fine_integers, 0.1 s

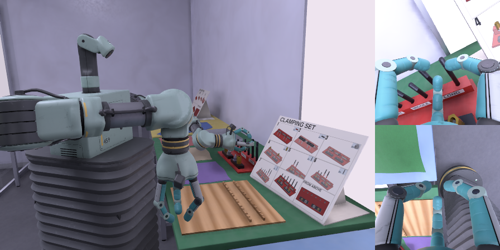R 481 -301 160, 1 0 -100, -100 8 -1, 25, tips 0 -21 147, 18 11 147, -18 10 147. L 552 447 136, 88 47 -9, 48 -88 0, 28, tips 0 22 133, 19 -11 133, -19 -11 133. Base. Camera 707 -835 486, -34 92 -20, 94 34 -3
48089,-30101,16003,-21323,23008,-43,2547,0,-2051,14688,1803,1052,14658,-1808,1031,14664,55156,44676,13553,-20419,-5220,-18612,2781,0,2198,13279,1887,-1101,13257,-1916,-1059,13314,0,0,0

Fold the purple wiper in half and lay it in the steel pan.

48107,-30123,15990,-21319,23008,-40,2588,0,-2061,14688,1868,1045,14655,-1823,1030,14660,52183,43432,14908,-21215,-5530,-17775,2779,0,2253,13277,1951,-1075,13269,-1905,-1035,13318,-8,-11,-2
